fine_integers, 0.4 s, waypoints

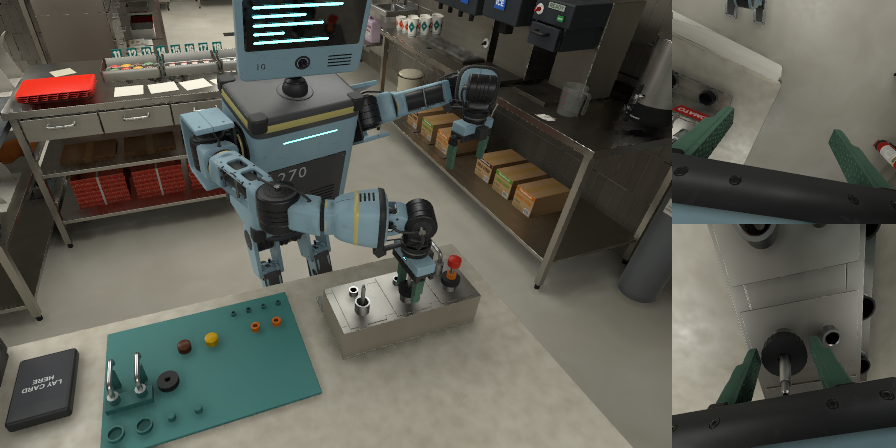R 547 22 139, 0 0 -100, -98 18 0, 56. L 342 383 296, 0 0 -100, 0 100 0, 110. Base. Camera 1089 -547 906, -67 44 -60, 54 84 2
54749,2154,13925,-20136,24109,56,5619,34151,38337,29647,26,-31392,9,11000,0,0,0

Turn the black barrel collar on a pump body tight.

54714,2162,13937,-28156,13911,32,5619,34155,38340,29643,28,-31392,8,11000,-6,-3,0
